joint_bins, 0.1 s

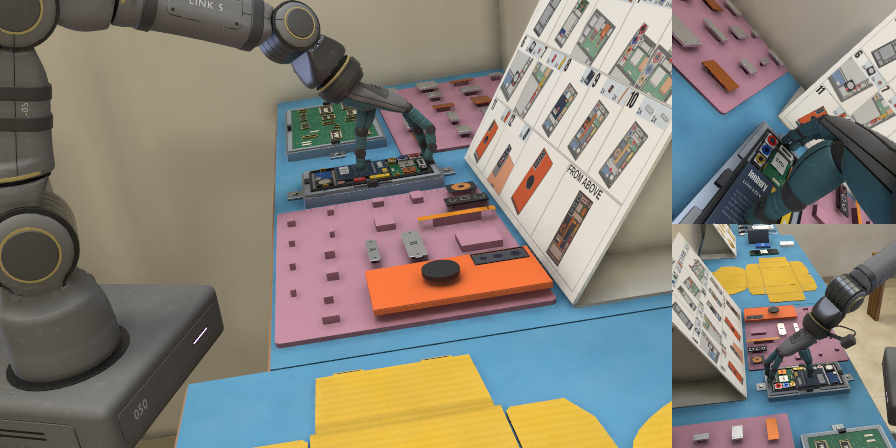R joints -38 5 4 108 -25 33 38, 426 287 33, 3 1 -100, 94 35 3, 77, tips 13 -6 104, 18 84 105, 3 84 105. Torso joints 368. Base. Camera 667 -633 352, -32 86 -39, 95 28 -14

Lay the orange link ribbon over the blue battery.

128 127 128 126 130 130 126 244 128 128 128 128 128 128 128 128 128 128 128 128 128
